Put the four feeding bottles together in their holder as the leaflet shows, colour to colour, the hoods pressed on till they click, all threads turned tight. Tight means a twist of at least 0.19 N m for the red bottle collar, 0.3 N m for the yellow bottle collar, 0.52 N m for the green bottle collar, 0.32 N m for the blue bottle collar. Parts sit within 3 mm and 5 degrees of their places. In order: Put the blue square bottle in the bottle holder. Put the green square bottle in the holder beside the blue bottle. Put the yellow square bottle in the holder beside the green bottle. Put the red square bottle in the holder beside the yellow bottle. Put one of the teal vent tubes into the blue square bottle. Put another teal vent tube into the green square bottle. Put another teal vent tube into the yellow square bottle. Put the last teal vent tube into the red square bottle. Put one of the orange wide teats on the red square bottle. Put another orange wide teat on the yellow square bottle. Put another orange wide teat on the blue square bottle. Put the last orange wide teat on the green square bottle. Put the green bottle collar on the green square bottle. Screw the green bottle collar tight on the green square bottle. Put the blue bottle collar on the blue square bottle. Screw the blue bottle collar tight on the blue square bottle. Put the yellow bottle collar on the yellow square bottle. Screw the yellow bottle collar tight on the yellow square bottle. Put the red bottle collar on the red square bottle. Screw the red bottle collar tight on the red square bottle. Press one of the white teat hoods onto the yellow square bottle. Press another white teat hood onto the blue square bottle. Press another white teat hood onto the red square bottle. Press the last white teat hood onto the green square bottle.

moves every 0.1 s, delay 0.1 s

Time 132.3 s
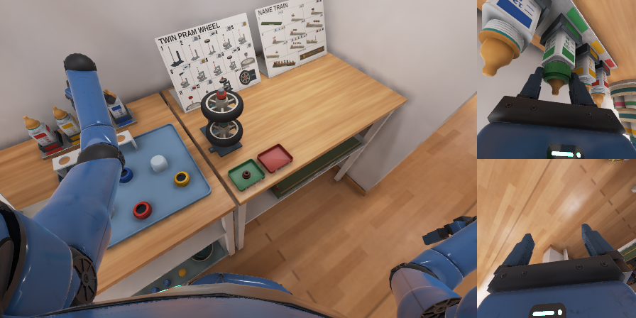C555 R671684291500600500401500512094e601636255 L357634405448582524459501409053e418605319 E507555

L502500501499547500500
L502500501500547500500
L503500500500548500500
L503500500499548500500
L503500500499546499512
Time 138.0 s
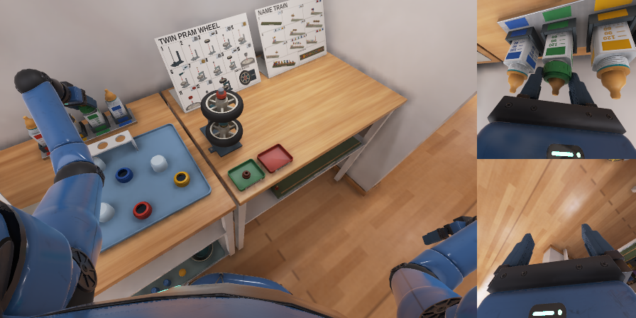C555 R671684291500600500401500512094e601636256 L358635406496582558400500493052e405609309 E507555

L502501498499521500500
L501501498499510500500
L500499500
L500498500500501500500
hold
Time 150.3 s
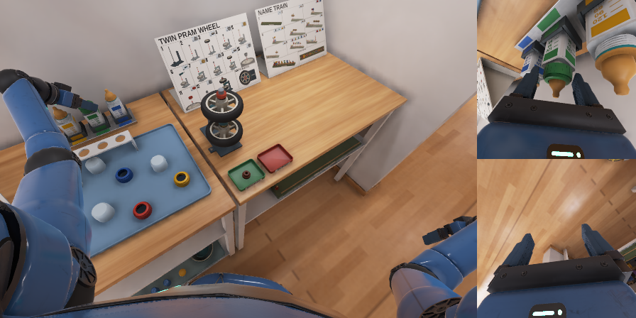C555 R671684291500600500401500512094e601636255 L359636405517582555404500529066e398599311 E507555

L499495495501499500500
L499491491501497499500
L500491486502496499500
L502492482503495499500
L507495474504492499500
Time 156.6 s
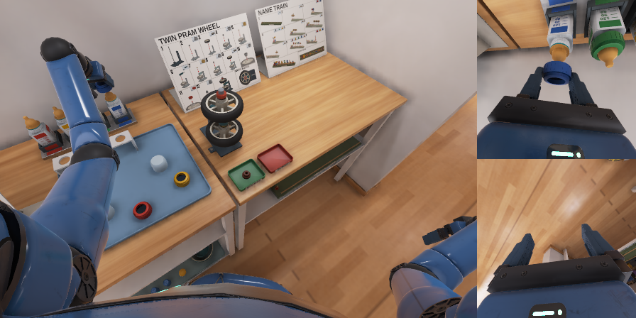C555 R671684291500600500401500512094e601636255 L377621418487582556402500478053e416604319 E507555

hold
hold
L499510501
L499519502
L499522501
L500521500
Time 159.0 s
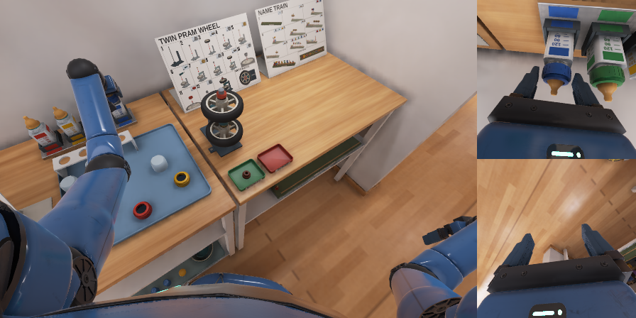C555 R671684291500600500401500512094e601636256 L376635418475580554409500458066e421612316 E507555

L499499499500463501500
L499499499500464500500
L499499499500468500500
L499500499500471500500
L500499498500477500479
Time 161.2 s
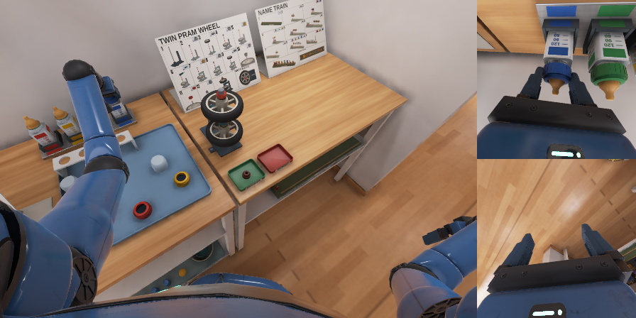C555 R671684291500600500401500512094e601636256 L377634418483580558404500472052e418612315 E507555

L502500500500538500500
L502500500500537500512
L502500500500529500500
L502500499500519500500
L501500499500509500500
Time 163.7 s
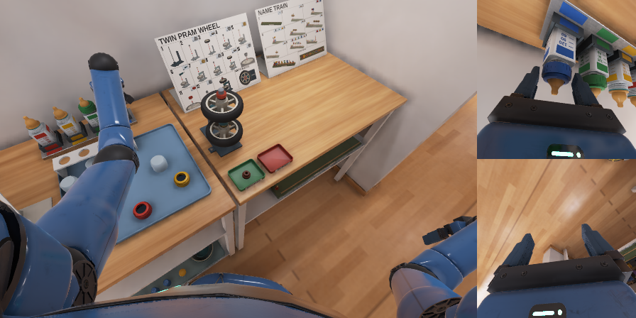C555 R671684291500600500401500512094e601636256 L376634418452579537440500420064e426608320 E507555

L500499499500472500500
L500499499500481500500
L500500499500490500500
L500499499
hold
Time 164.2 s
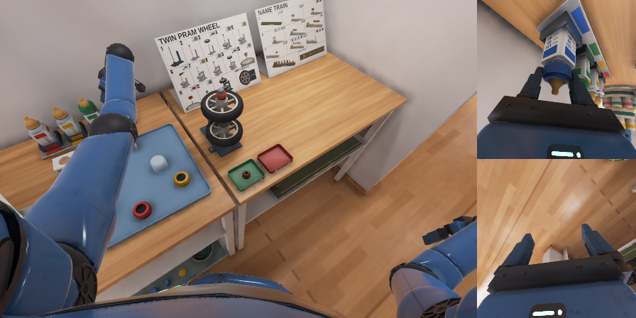C555 R671684291500600500401500512094e601636255 L376634417441579516474500403053e429591330 E507555

hold
L500499499500500500492
hold
hold
L500500500
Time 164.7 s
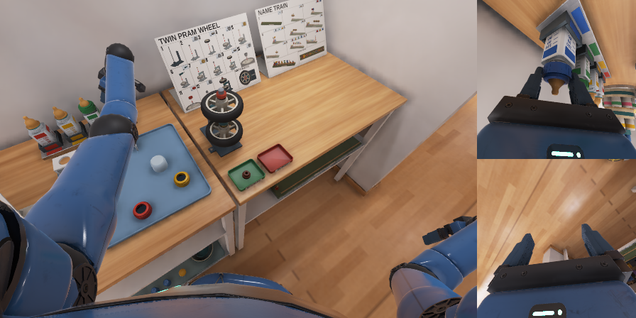C555 R671684291500600500401500512094e601636255 L376634417441579516474500403053e429591330 E507555

L500500500500502499500
L500499500500512499500
L500500501500522500500
L501500501500531500500
L502500501500536500500
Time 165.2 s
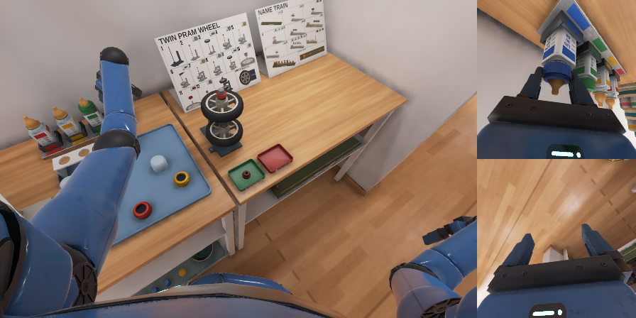C555 R671684291500600500401500512094e601636255 L375634417445579526458500409053e428600326 E507555

L502500500500537500500
L502500500499538500500
L501500501499538500500
L501500500499538500500
L502500500500538500500
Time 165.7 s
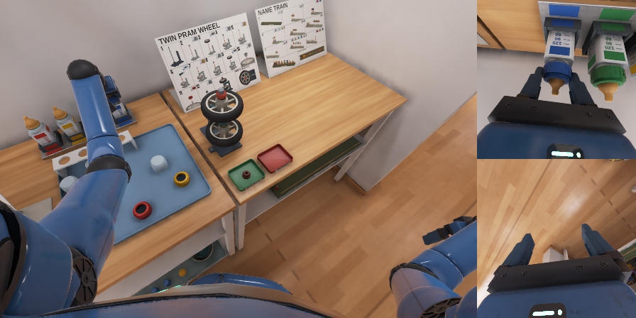C555 R671684291500600500401500512094e601636255 L376634418475579556409500459053e421613315 E507555

L502500499500538500500
L502500499499538500500
L502500499499537500511
L501500499499529500500
L500500499499519500500
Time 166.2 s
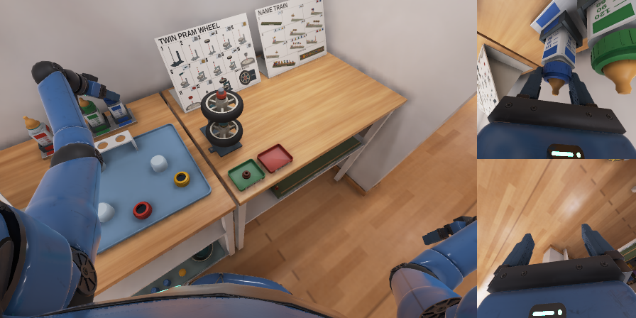C555 R671684291500600500401500512094e601636256 L377635418518579559404500529053e408601316 E507555

L500500499499510500500
L500499499
hold
hold
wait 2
L499500500500488500500
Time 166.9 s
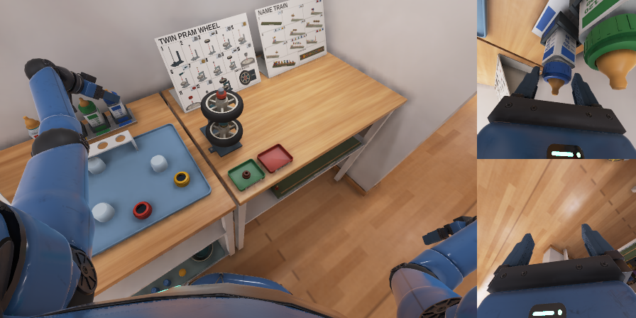C555 R671684291500600500401500512094e601636256 L378634418528580554411501546064e404592319 E507555

L499500500500476500500
L500501500500468500500
L499499501500464501500
L499500500500463501500
L498500500501462500500
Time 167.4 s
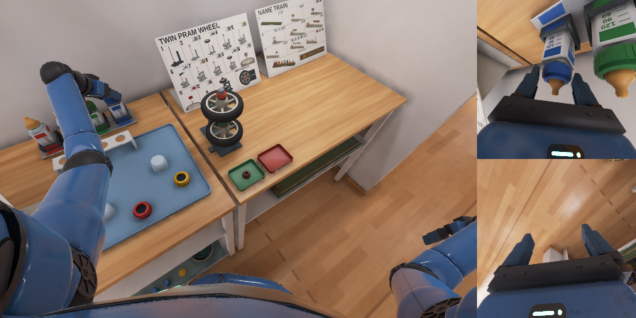C555 R671684291500600500401500512094e601636256 L377635418502580560400500503064e413608315 E507555

L498500500501462500500
L498499499500462500500
L498500499500462500500
L499500499500462500500
L499499499500462500500
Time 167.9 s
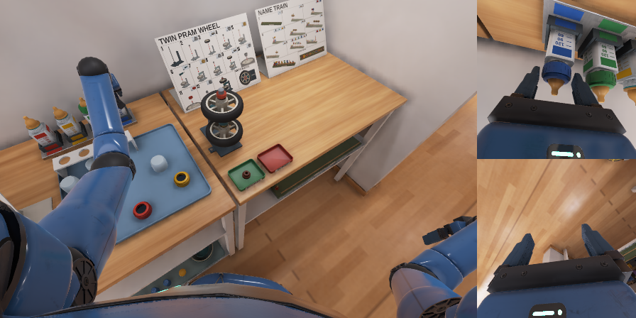C555 R671684291500600500401500512094e601636256 L376635418461579547423501436064e424611318 E507555

L500499498500463500481
L500499498500471500500
L500499499499481500500
L500499499500490500500
hold
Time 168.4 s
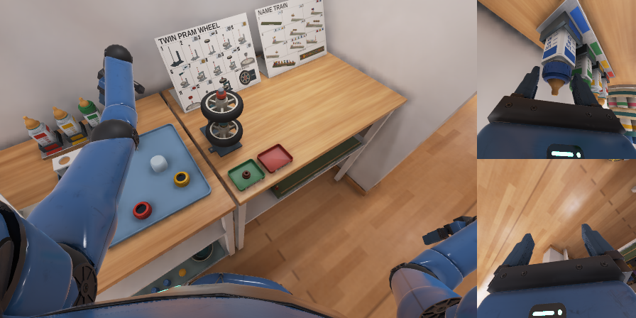C555 R671684291500600500401500512094e601636255 L375635417442579517472500404064e429592329 E507555

hold
hold
hold
hold
L500501501499512500500
L500501501499524500500
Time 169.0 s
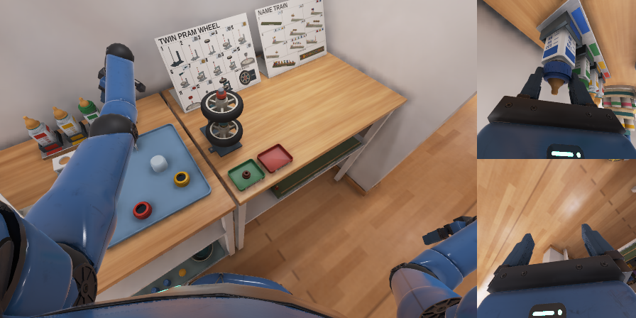C555 R671684291500600500401500512094e601636255 L376634417442579517472500404052e429591330 E507555

L500501500500532499500
L501501501500536500500
L501501501500538500500
L501501501499538500500
L501501501499538500500
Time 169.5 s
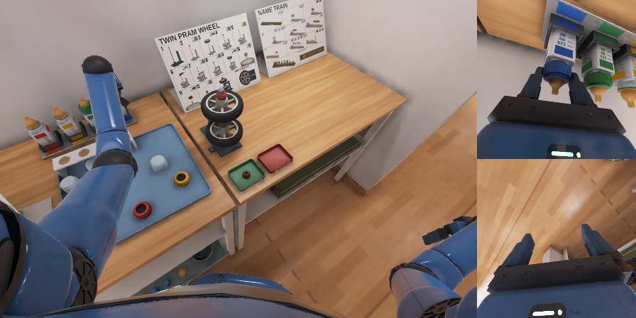C555 R671684291500600500401500512094e601636256 L376634418460579546425501434052e425611318 E507555

L502501500499538500500
L502501500500538500500
L502501500500539500500
L502501500499539500500
L501501500499536500512
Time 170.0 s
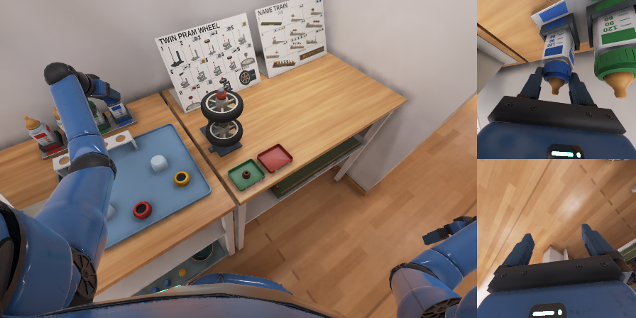C555 R671684291500600500401500512094e601636256 L377634418506579561400501509052e413609315 E507555

L501501499499528501500
L501501499500519501500
L500501499500510500500
hold
hold
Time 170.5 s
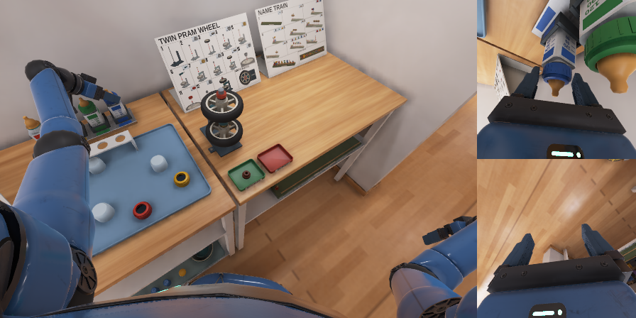C555 R671684291500600500401500512094e601636255 L378635418529579554411501546064e404593318 E507555

hold
hold
hold
L499500501500488500500
L499500501500476500500
L500500500500469500500
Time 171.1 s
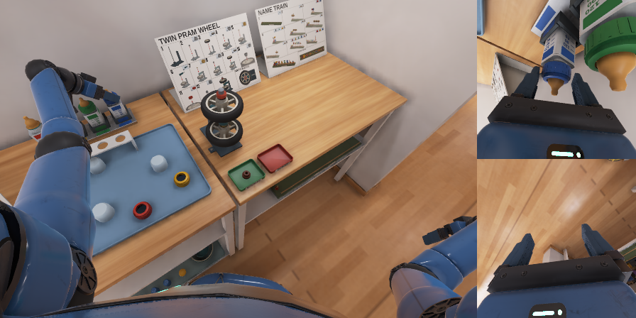C555 R671684291500600500401500512094e601636255 L377635418524579556408500539064e405596318 E507555

L499499500500464501500
L498500500500462500500
L498500500500462500500
L498500500500462500500
L498499500500462500500
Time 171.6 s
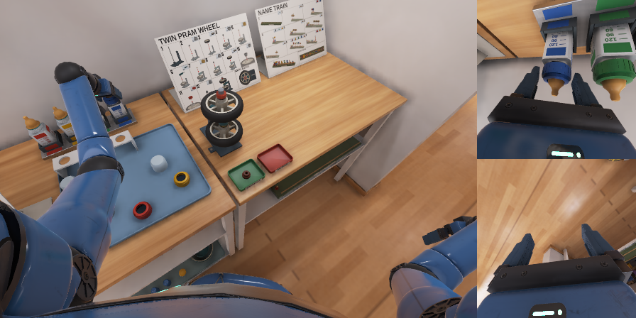C555 R671684291500600500401500512094e601636256 L376635418484580559404500474064e418612314 E507555

L499500499500462500500
L499500499500462500500
L499499499500462500500
L499499498499464500481
L500499498499471501500
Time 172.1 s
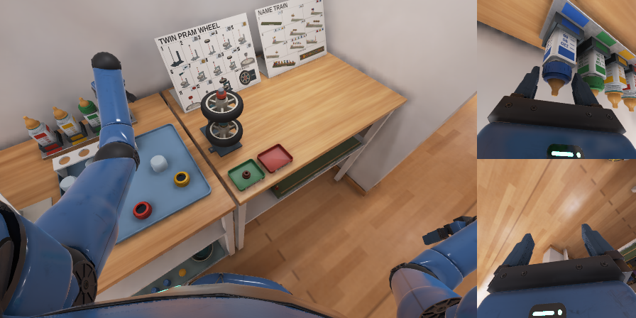C555 R671684291500600500401500512094e601636256 L376635418450580534445501416064e427605323 E507555

L500499498500480500500
L500499499501491500500
hold
L500500500500500500500
hold
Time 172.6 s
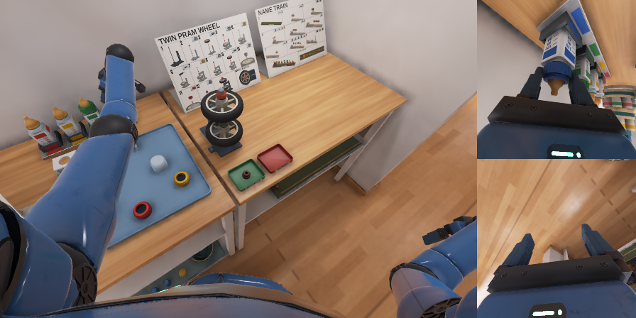C555 R671684291500600500401500512094e601636255 L376635417441579516474500403053e429592330 E507555

hold
hold
hold
L500500500500511500500
L500500501500524500500
L500500501500532500500
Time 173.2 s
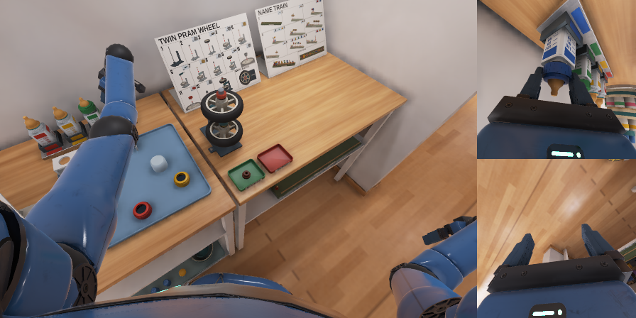C555 R671684291500600500401500512094e601636255 L376635417443579520468500405053e429595328 E507555

L501499501500536500500
L501500501500537500500
L501500501500538500500
L501500501500538500500
L502500500500538500500
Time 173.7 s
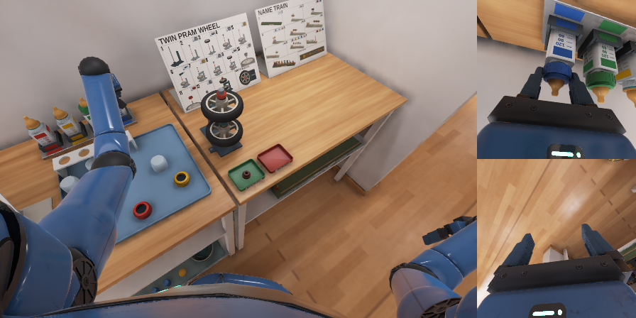C555 R671684291500600500401500512094e601636255 L376635418464580549420500440053e423612317 E507555

L502500500500538500500
L502500500500538500500
L502500500500538500500
L502500500500536501511
L501500499500528501500
